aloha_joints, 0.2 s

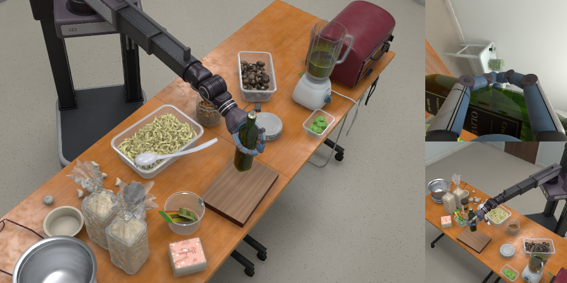R joints -28 162 167 2 -21 31, 932 470 1020, 82 45 -35, 52 -33 79, 4, tips 0 -4 144, 5 4 139, -17 11 141. Torso joints 628. Camera 1854 31 2198, -63 19 -75, 22 97 6
[-0.488, 0.162, 0.167, 0.029, -0.361, 0.537, 0.03, 0.000, -0.004, 0.144, 0.005, 0.004, 0.139, -0.017, 0.011, 0.141, 0.628]

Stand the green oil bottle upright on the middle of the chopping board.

[-0.487, 0.162, 0.167, 0.030, -0.360, 0.536, 0.06, 0.000, 0.016, 0.129, -0.010, -0.006, 0.128, 0.007, -0.004, 0.129, 0.600]
